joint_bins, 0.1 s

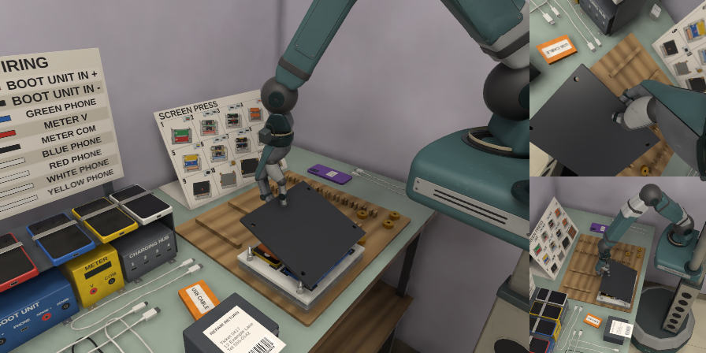R joints -39 35 116 29 28, 354 278 153, -59 -12 -79, 78 16 -61, 2, tips 15 53 120, 23 72 125, 6 69 125. Torso joints 742. Base. Camera -131 735 563, 69 -56 -46, -63 -78 1

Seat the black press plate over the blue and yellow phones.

128 128 129 127 128 0 128 128 128 128 128 128 128 128 128 128 128 128 128
